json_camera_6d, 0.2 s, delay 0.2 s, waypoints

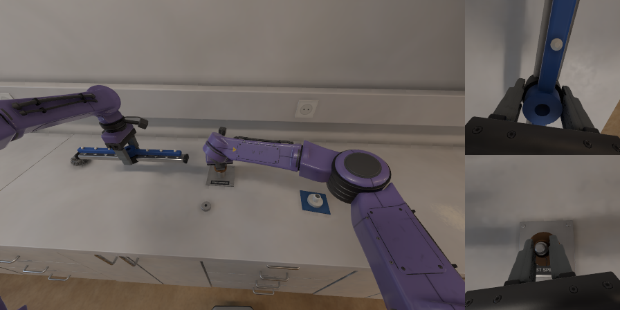R -51 33 690, -5 27 96, 100 -6 7, 23. L -375 3 614, 0 74 67, -6 67 -74, 54. Base. Camera 572, 0 -74 -67
{"right": {"position": [-0.051, 0.033, 0.690], "rotation": [-0.079, -0.960, 0.268, 0.996, -0.063, 0.069], "gripper": 0.023}, "left": {"position": [-0.375, 0.003, 0.614], "rotation": [0.998, 0.042, -0.044, -0.061, 0.669, -0.741], "gripper": 0.054}, "base": [0.000, 0.000, 0.000]}

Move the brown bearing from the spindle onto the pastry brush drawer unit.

{"right": {"position": [-0.049, -0.027, 0.632], "rotation": [-0.079, -0.961, 0.267, 0.996, -0.064, 0.064], "gripper": 0.000}, "left": {"position": [-0.375, 0.002, 0.613], "rotation": [0.997, 0.050, -0.053, -0.072, 0.670, -0.739], "gripper": 0.043}, "base": [0.000, 0.000, 0.000]}
